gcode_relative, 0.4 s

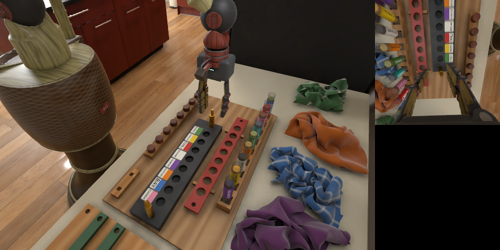R 655 -18 142, 0 0 -100, -98 20 0, 54. Camera 760 -543 595, -25 67 -70, 95 31 -4

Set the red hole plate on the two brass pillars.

G91 G1 X37.0 Y-70.6 Z-28.6 A-0.2 B-0.1 C-0.5 S54.1
